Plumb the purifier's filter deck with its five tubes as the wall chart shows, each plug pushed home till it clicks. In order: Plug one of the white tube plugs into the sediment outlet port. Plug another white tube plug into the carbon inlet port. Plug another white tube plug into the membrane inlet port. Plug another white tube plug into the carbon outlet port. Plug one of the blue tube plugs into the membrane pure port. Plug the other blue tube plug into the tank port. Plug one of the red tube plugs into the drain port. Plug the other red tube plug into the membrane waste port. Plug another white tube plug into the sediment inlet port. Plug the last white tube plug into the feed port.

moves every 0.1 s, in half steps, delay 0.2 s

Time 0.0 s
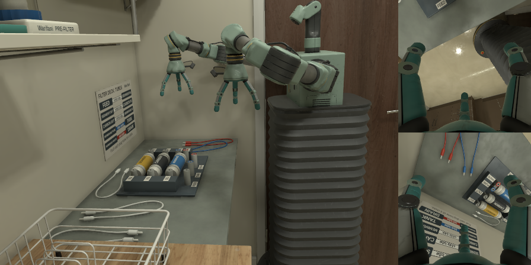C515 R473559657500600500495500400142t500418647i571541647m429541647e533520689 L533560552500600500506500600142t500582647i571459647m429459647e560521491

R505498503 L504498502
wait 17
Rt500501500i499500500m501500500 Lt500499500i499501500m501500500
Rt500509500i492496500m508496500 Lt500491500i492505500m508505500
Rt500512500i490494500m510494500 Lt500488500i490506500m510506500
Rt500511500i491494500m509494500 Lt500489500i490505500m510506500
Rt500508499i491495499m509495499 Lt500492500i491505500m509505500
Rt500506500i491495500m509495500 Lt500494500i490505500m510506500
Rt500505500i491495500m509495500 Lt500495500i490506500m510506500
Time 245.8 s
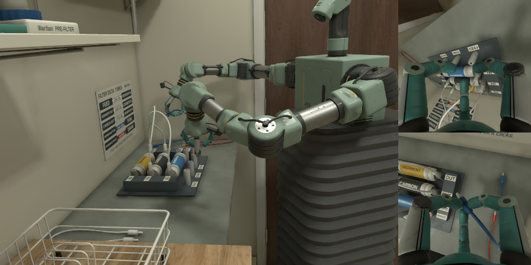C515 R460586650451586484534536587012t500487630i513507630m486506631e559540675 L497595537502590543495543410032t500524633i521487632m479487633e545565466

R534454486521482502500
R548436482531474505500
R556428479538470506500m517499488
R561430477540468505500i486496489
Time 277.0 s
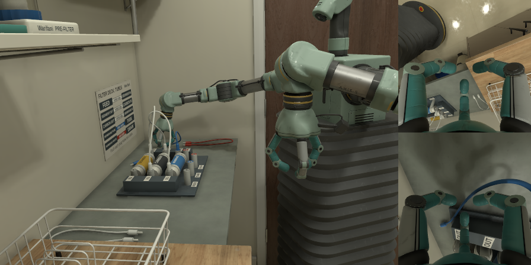C515 R447626652476597503576521439032t500476633i521512632m479512633e532562650 L553575425500600501494501400032t500524633i521487632m479487633e616536399

R507524495500510500500t500501499i498499499m502499499
R506524496t500503498i496498498m504498498
R504520497500504500500t500499500i499500500m501499500
Rt500501500i497498499m503498499
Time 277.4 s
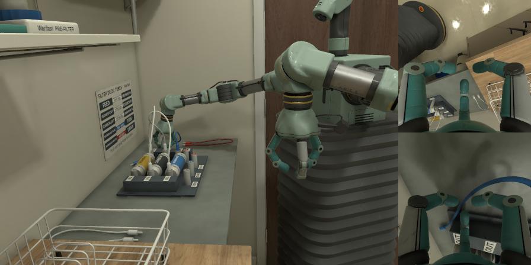C515 R447630651476597505573522435026t500479632i518511632m482510632e532563650 L553575425500600501494501400032t500524633i521487632m479487633e616536399

R503504499t500499502i501500502m498501502
Rt500500501
Rm498501501
Ri501501500
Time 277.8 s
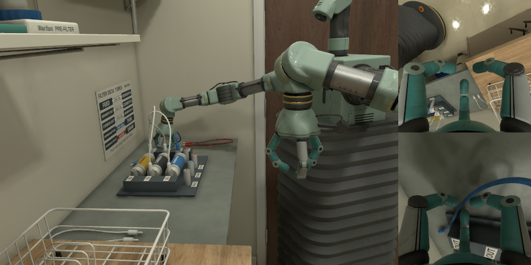C515 R447632651476597505572522434023t500480632i517509632m483509632e532565649 L553575425501600501494501400032t500524633i521487632m479487633e616536399

hold
Rt500505500i496498500m504498500
hold
Rt500505500m504498500
Rt500504500i496497500m504497500
Rt500504500i496497500m504497500
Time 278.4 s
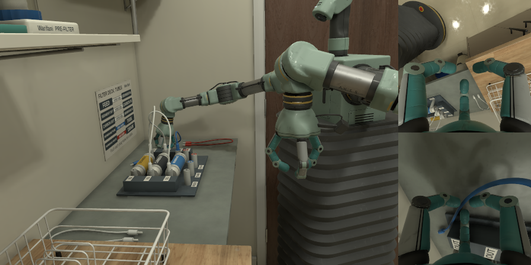C515 R448632651476597505572522434017t500484633i515508633m485509633e532565649 L553575425500600501494501400032t500524633i521487632m479487633e616536399

Rt500504500i495497500m504497500
Rt500505500i495498500m505498500
Rt500505499i495497499m505497499
Rt500506499i494497499m506497499
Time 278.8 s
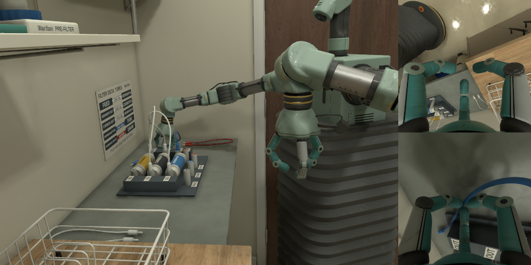C515 R448632651476597505572522434009t500488633i511506633m489506633e532565649 L553575425500600501494501400032t500524633i521487632m479487633e616536399

Rt500502498i497498498m503498498
Rt500505496i494496495m506496495
Rt500507495i492495494m508495493
Rm508495494
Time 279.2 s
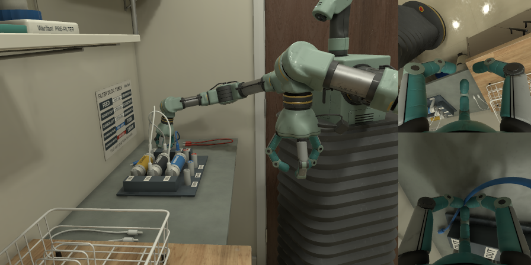C515 R448632651476597505572522434007t500489635i510506635m490506635e532565649 L553575425500600501494501400032t500524633i521487632m479487633e616536399

hold
hold
hold
hold
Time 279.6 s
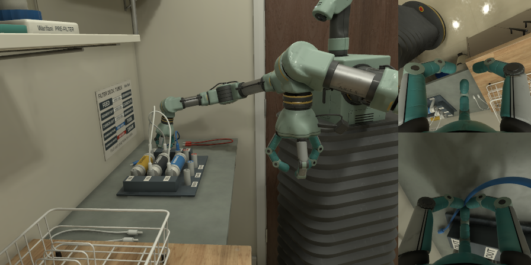C515 R448632651476597505572522434006t500490634i510506634m490506634e532565649 L553575425500600501494501400032t500524633i521487632m479487633e616536399

hold
R504482505
R508468511500502500500
R519462525500514500500
R532468534500526500500
R541478534500538500500
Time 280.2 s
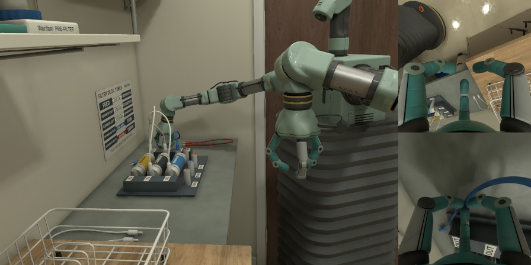C515 R448630652476597505572522434006t500490634i510506634m490506634e533564650 L553575425501600501494501400032t500524633i521487632m479487633e616536399

R544486527500544500500e524484532
R542492519500548500500
R539494516500550500500
R535496511500552500500
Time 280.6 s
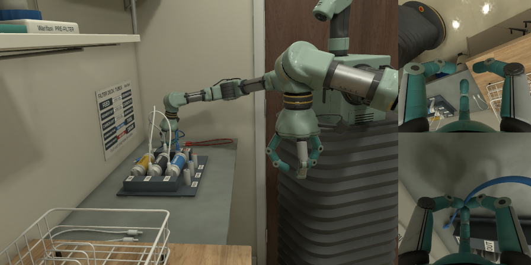C515 R454627657477597510558522421006t500490634i510506634m491506634e537561656 L553575426500600501494501400032t500524633i521487632m479487633e616536399

R535496511500552500500
R536498509500552500500
R536498509500552500500
R537500510500552500500
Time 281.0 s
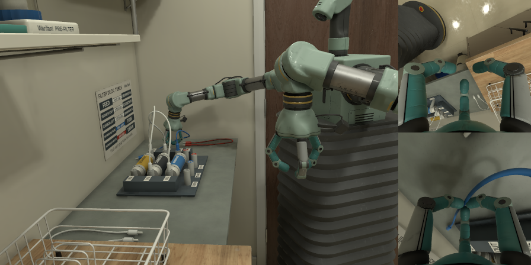C515 R459627659481597516534522409006t500490634i510506634m491506634e540560659 L553575425501600501494501400032t500524633i521487632m479487633e616536399

R540504509498552499500
R546508510500550500500
R553512511500548500500
R562522514500536500500
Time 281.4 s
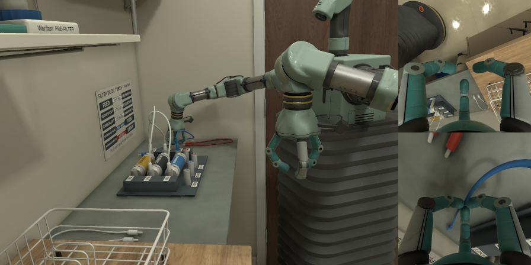C515 R465627661487597521504522402006t500490634i510506634m491506634e542559662 L553575426501600501494501400032t500524633i521487632m479487633e616536399

R569532515500524500500
R562540514
R548542511
R529530506
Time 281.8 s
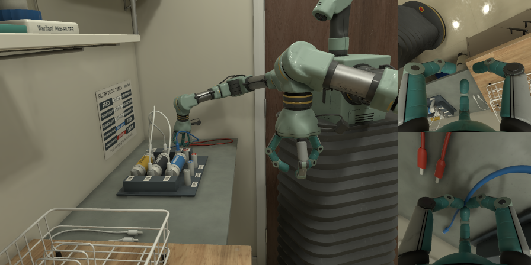C515 R474631663490597523489522403006t500490634i510506634m491506634e546558665 L553575425500600501494501400032t500524633i521487632m479487633e616536399

R514516503498500499500
hold
hold
hold
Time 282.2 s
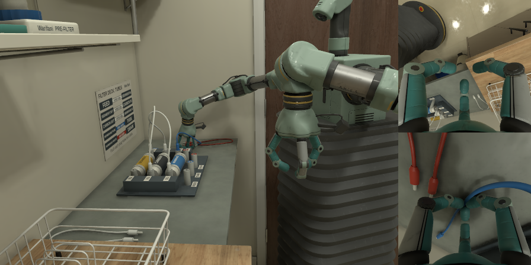C515 R478636664490597523488522403006t500490634i510506634m491506634e550559668 L553575426500600501494501400032t500524633i521487632m479487633e615536399

hold
hold
R503498499
R502498501
hold
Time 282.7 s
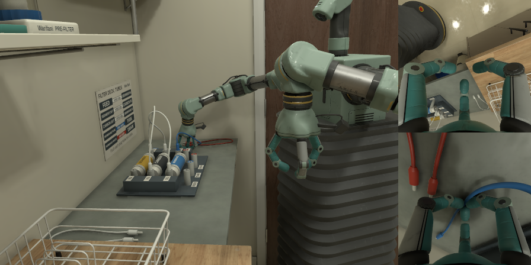C515 R478636664491597523488522403006t500490634i510506634m491506634e550559668 L553575426500600501494501400032t500524633i521487632m479487633e616536399

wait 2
Rt500506496
Rt500501497i497498496m502498496
Rt500493498i505503498m494502498
Rt500487499i511506499m489506499
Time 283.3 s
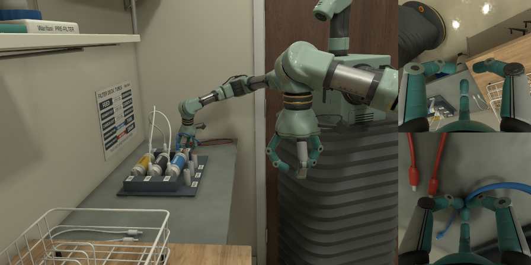C515 R478636664491597523488522403006t500489634i510506634m491506634e550559668 L553575426500600501494501400032t500524633i521487632m479487633e616536399

Rt500487500i512506500m488506500
Rt500492500
Ri503502500m497502500
Rm499501500
